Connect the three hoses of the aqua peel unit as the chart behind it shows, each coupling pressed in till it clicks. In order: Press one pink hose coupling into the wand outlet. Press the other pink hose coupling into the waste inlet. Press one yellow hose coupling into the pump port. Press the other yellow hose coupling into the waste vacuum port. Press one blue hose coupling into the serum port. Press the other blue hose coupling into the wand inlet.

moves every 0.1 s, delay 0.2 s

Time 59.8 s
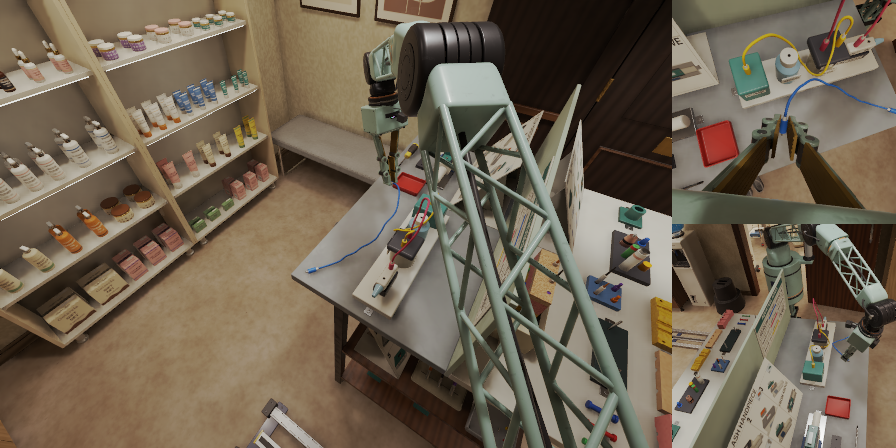C548 R547656447521592467416499446013e537541364

R502494483489487489500
R502494483489488488500
R502495483489488488500
R503496483489488487500
R504497482489488486500
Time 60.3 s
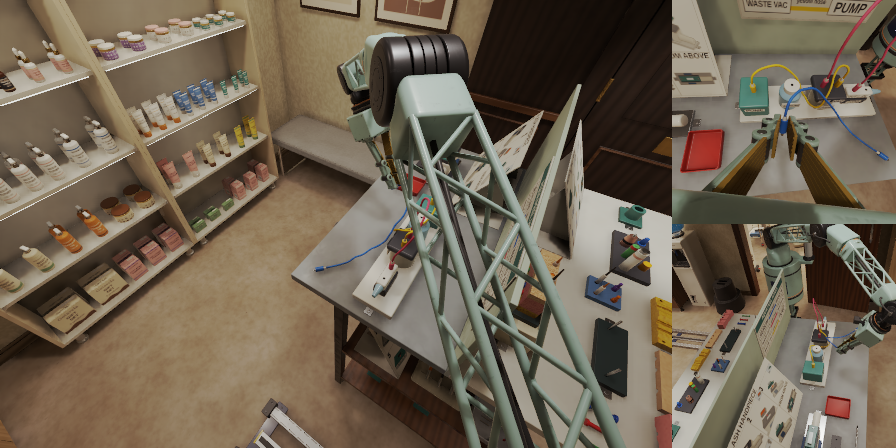C548 R548653438544579458431500428013e526544364

R504498483490489486500
R505499483491490485500
R506499483491490485500
R506500483491490485500
R507502484491491484500
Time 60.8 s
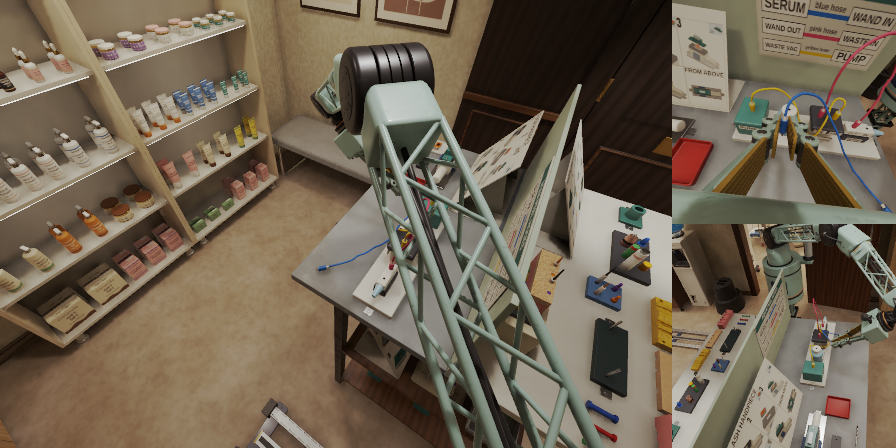C548 R551651429569559457447500415013e514546362

R508503485492492484500
R511505486493492484500
R516507485493493484500
R520510484494493485500
R521511487496496490500
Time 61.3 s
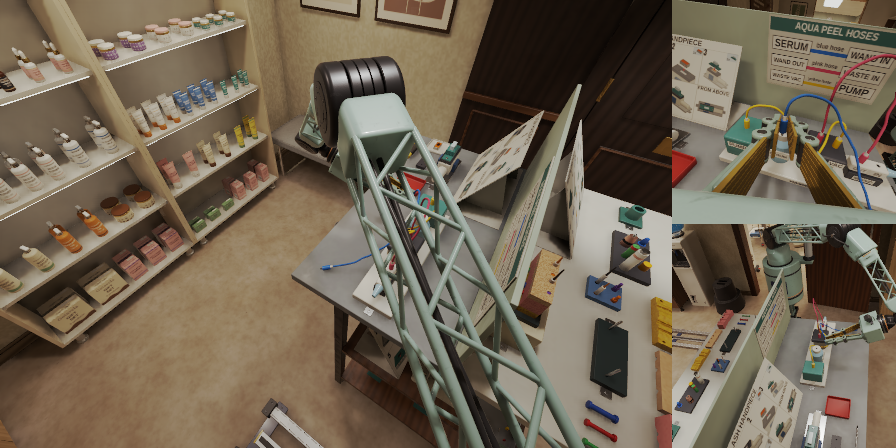C548 R557653420589529465463500407013e507553362

R518510490
R511507496
R504503499
hold
hold
